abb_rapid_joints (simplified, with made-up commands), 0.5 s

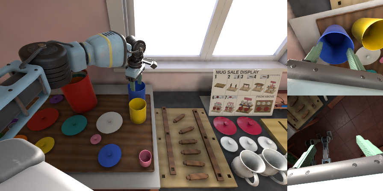R joints 20 118 33 136 123 -83 54, 328 -302 317, 0 0 -100, 1 -100 0, 110. L joints 121 28 -101 53 -83 82 -65, 670 280 126, 0 0 -100, -100 0 0, 66. Torso joints 355. Base. Head 24 43. Camera 207 34 554, 66 29 -69, 41 -91 0
T_ROB_R: MoveAbsJ [20.2,117.9,32.8,136.0,123.3,-83.4,54.3], v10, fine, tool0;
T_ROB_R: g_MoveTo 110.0;
T_ROB_L: MoveAbsJ [121.2,27.7,-101.2,53.2,-83.0,81.5,-64.9], v10, fine, tool0;
T_ROB_L: g_MoveTo 65.7;
Set_torso [354.7];
Set_base [0.0,0.0,0.0];
Set_head [24.0,43.5];

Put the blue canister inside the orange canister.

T_ROB_R: MoveAbsJ [20.3,117.9,32.7,136.0,123.3,-83.4,54.3], v10, fine, tool0;
T_ROB_L: MoveAbsJ [127.0,33.4,-100.1,59.5,-82.3,86.9,-61.1], v150, fine, tool0;
T_ROB_L: g_MoveTo 68.9;
Set_base [0.0,0.2,0.0];
Set_head [24.0,43.6];
